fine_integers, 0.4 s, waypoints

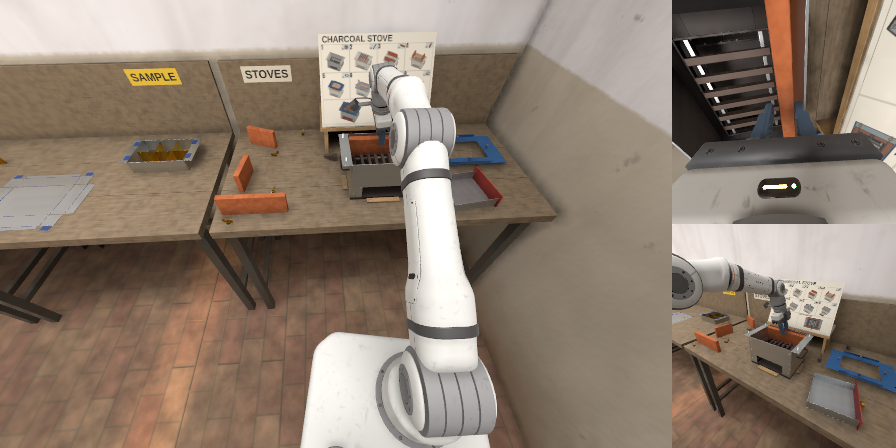R 815 77 155, 20 -11 -97, 97 16 18, 29. Base. Camera -2 157 674, 62 6 -78, 10 -100 0
81476,7737,15525,19077,22096,716,2910,0,0,0

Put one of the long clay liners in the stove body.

81668,7779,15515,18972,22193,695,3475,64,4,-1
